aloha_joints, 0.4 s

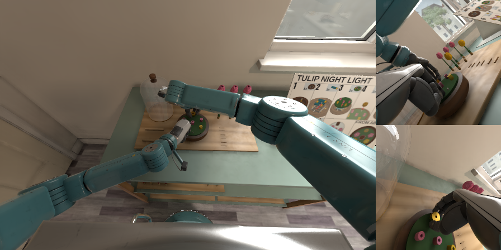R joints 77 -2 -88 64 36 -95 108, 569 -13 63, 0 0 -100, 76 -65 0, 18, tips 15 30 124, 24 63 125, 6 63 125. L joints 32 28 -67 113 -24 -51 64, 477 7 54, 49 -24 -84, -76 35 -55, 0, tips 21 -44 80, 18 -43 122, 6 -43 74. Torso joints 302. Base. Camera 143 2 548, 59 1 -80, 2 -100 0
[0.567, 0.489, -1.163, 1.974, -0.413, -0.883, 1.115, 0.00, 0.021, -0.044, 0.080, 0.018, -0.043, 0.122, 0.006, -0.043, 0.074, 1.347, -0.040, -1.537, 1.119, 0.620, -1.667, 1.889, 0.19, 0.015, 0.030, 0.124, 0.024, 0.063, 0.125, 0.006, 0.063, 0.125, 0.302, 0.000, 0.000, 0.000]

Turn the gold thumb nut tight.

[0.562, 0.489, -1.169, 1.952, -0.413, -0.878, 1.117, 0.00, 0.021, -0.045, 0.080, 0.020, -0.033, 0.117, 0.007, -0.043, 0.075, 1.380, 0.155, -1.604, 1.378, 0.620, -1.386, 1.560, 0.25, 0.014, 0.026, 0.125, 0.024, 0.067, 0.125, 0.006, 0.066, 0.125, 0.302, 0.000, 0.000, 0.000]
